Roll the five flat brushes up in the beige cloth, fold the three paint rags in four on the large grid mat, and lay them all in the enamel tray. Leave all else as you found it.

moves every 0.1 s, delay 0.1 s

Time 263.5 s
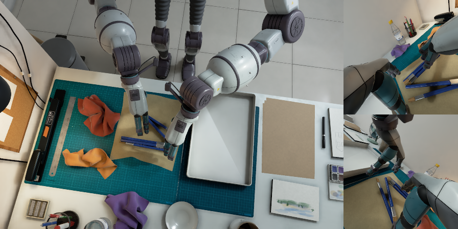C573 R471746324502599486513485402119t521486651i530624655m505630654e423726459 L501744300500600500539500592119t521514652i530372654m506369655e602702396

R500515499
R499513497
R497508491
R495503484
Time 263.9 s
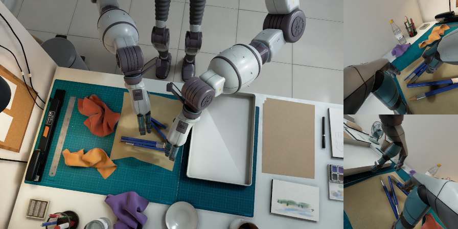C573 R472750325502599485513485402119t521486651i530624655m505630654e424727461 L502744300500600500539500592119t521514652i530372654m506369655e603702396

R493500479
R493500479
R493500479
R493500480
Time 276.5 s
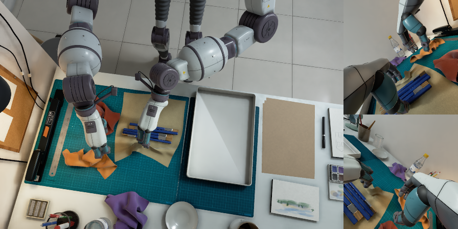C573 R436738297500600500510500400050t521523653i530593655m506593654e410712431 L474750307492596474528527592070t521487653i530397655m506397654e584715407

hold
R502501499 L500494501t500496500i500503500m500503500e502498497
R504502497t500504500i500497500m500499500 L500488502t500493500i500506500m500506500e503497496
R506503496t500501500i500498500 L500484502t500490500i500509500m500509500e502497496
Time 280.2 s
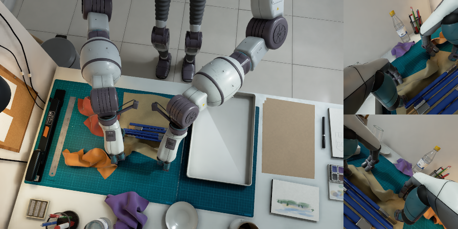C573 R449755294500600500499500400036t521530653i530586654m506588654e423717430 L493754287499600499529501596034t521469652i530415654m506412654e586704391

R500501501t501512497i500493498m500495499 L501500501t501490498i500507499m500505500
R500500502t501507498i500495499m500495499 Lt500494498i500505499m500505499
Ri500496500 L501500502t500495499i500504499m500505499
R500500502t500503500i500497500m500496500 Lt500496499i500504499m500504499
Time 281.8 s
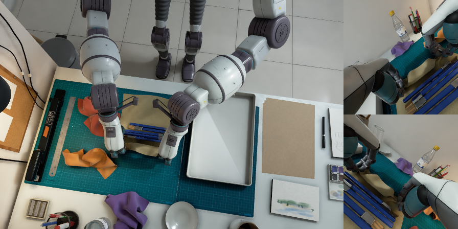C573 R448755297500600499499499400000t522553650i530570653m506571652e421718433 L494754290500600499529501596000t522449650i530430652m506428652e589704392

R500501502t501507498m500499500 L501500502i500507498m500502500
R500501502m500498500 Lt501493498
R500501502 L501500502t501492498i500508498
Ri499492497 L500500501m500501500
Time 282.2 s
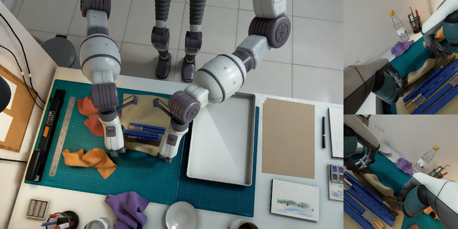C573 R449755297500600499499499400000t522554650i530570653m506569652e421718434 L494754291500600499529501596000t522448650i530431653m506430652e589704393

Rt501507497 Lt501491497i500509497m500502500
Rm500499500
hold
Lt501491497i499510497m500501500
hold
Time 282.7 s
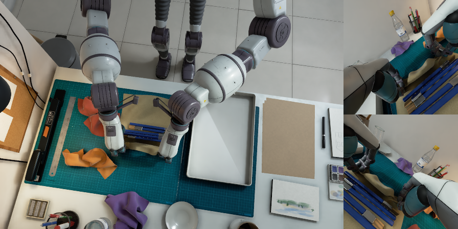C573 R449755298500600499499499400000t522554650i530570653m506568652e421718434 L494754291499600500529501596000t521447650i530431654m506433652e589704393

hold
Lt502490497i499510496m500501500
hold
Li500510496m500502499
Li500511496
hold
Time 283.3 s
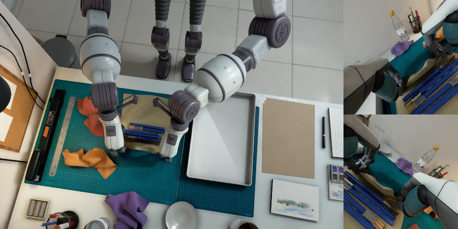C573 R449755298500600499499499400000t522554650i530570653m506568652e421718434 L494754291500600499529501596000t520446651i530431654m506433653e589704393

hold
hold
Lt503491497m500501500
hold
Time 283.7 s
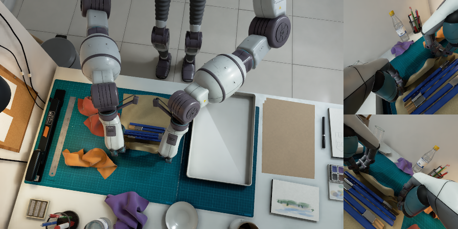C573 R449755298500600499499499400000t522554650i530570653m506568652e421718434 L494754291500600499528501596000t520445650i530431654m506434652e589704393

R500501500
Li499511496
Lm500502500
Lt504491497
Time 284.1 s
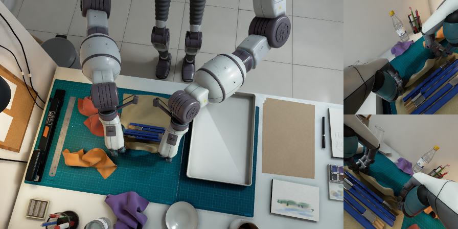C573 R449755298500600499499499400000t522554650i530570653m506568652e421718434 L494754291500600499528501596000t519445651i530431654m506434652e589704393

Lm500502499
Lm500502499
R500500500 L500499500
R500498500 L500497500t504490496
R499496501 L501495500
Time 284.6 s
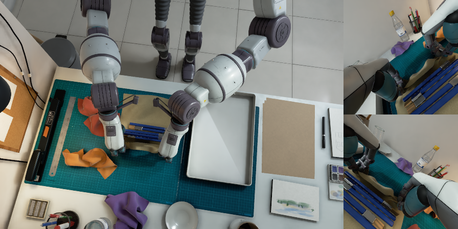C573 R449755298500600499499499400000t522554650i530570653m506568652e421718434 L494754291500600500529501596000t519445651i530432654m506434653e590704393

R499495501 L501495500
R499495501 L501495501
R500495500501500500500 L501495501501500499500
R499494501 L502494501
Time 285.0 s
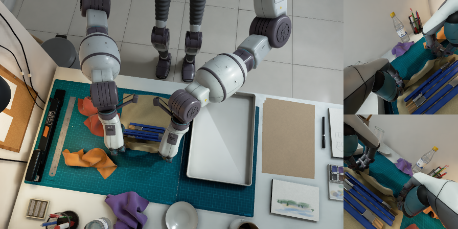C573 R448754298500600499499499400000t522554650i530570653m506568652e421718434 L494752291499600499529501596000t519445651i530432654m506434653e590704392

R499493503t501507498 L502493502
R499493505 L502493504
R500492505 L502492505
R499492505i500492498m500499500 L502493505
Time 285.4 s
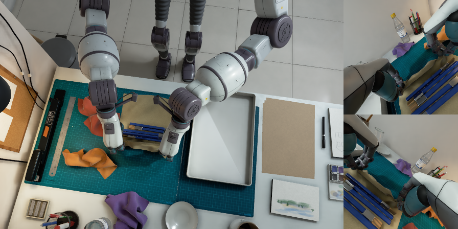C573 R448751299500600500499500400000t522555650i530570653m506568652e420718434 L495749292500600500529500596000t519445651i530432654m506434653e591703392

R499493505 L502493505
R499493506t501508497i500492497 L502493505
R500494508i499493498m500498500 L502494507
R500495509m500498499 L502495509
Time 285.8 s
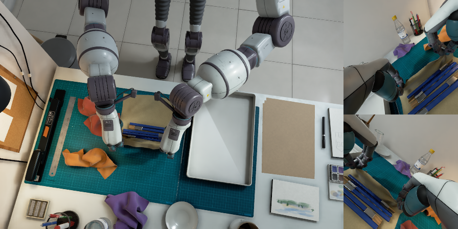C573 R448748301500600500499500400000t522556650i530567653m506568653e419718436 L496746294500600500529500596000t519445651i530432654m506434653e593703393

R500496509 L503495509
R500495509t502508497m500498499 L504495508
R500495509i500492497 L504494508
R500496508 L502496507
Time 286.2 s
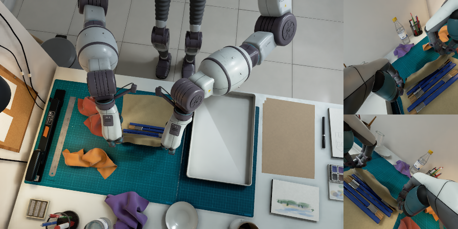C573 R448745305500600500499500400000t520555650i529568654m506567652e418719438 L497744298500600500529500596000t519445651i530432654m506434653e595703394

hold
Rt501493503i500500501m500501502 L500500501
Rt501495503i500498501m500499502
Ri500497501m500498502
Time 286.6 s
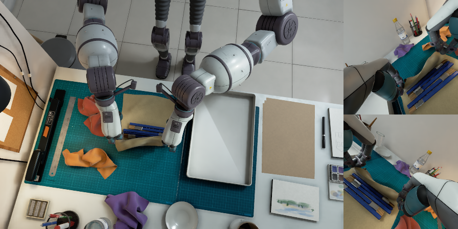C573 R448744307500600500499500400000t520554650i530568654m506567653e417719440 L497743300500600500529500596000t519445651i530432654m506434653e596704395

Ri500498499m501500500
Rt501508498i500493498m500497499
R502500499t501507498i500495498m500499499
R504500496501498500500t501501499i500500499m500502500
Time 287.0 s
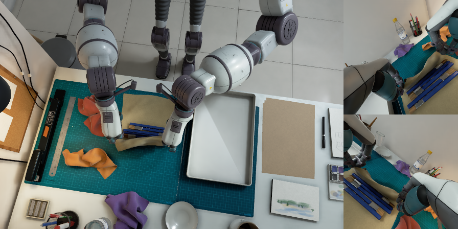C573 R448744307500600500499500400000t521550653i530566655m506566654e417719439 L498743300500600500529500596000t519445651i530432654m506434653e596704395

R506500494502497501500t501496501i500503500m500505501
R507500493502497501500t501491501i500508501m500509501
R508500494502497500500t500495501i500503500m500503500
R507500494502497500500t500494500i500505500m500504500
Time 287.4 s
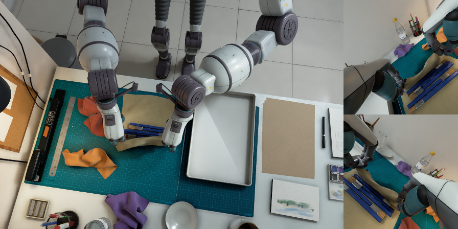C573 R450744305499600502502502400001t521548653i530569655m506570655e418718436 L498743300500600500529500596000t519445651i530432654m506434653e596704395

R507500494502497500500t500498500i500501500m500501500
R507500494502497500500t500495500i500505500m500505500
R507500494502497500500t500498500i500502500m500502500
R507500493502497500500t500495500i500505500m500505500
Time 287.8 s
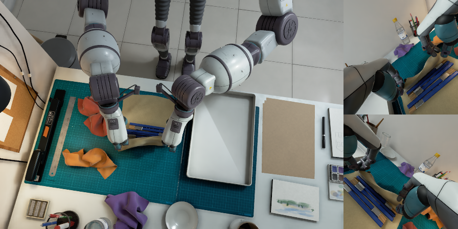C573 R453744303499600505507505400010t521543653i530573655m506573654e419716432 L497743300500600500529500596000t519445651i530432654m506434653e596704395

R507499493501497500500t500498500i500502500m500502500
R507500494501498500500t500495500i500505500m500505500
R507501495502498500500t500498500i500502500m500502500
R507500494502497500500t500495500i500505500m500504500
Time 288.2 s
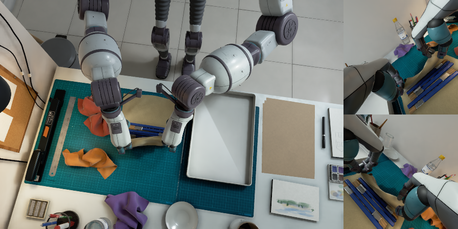C573 R455744300499600507510507401017t521539653i530577655m506577654e420715428 L498743300500600500529500596000t519445651i530432654m506434653e596704395

R507499493502497500500t500498500i500502500m500502500
R507500494502497500500t500495500i500504500m500505500
R507500494502497500500t500498500i500501500m500502500
R507500494502497500500t500495500i500505500m500504500
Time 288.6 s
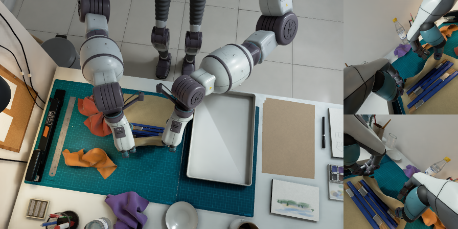C573 R459744298498599510515510402026t521535653i530582655m506582654e422713423 L498743300500600500529500596000t519445651i530432654m506434653e596704395

R508500494501497500500t501498500i500502500m500502500
R507500494501497500500t501495500i500505500m500505500
R505503495502498500500t500493500i500507500m500507500
R502507497t500490500i500510500m500509500
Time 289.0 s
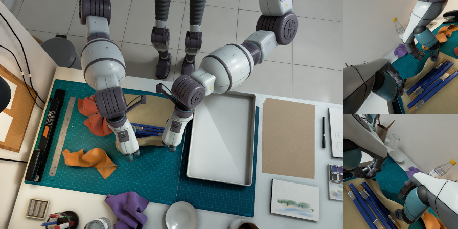C573 R462744296498599512518512402033t521531653i530585655m506585654e424711420 L498743300500600500529500596000t519445651i530432654m506434653e596704395

R501513499502500501500t500489500i500511500m500510500
R500515500t500489500i500510500m500511500
R500514499501500500500t500492500
R500515500501500500500
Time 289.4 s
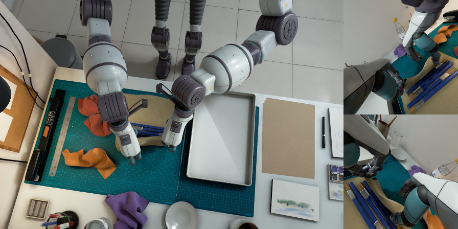C573 R462749295497599515520515403059t521518653i530598655m506598655e425711418 L498743300500600500529500596000t519445651i530432654m506434653e596704395

R501511500501500500500
R500506500
hold
hold
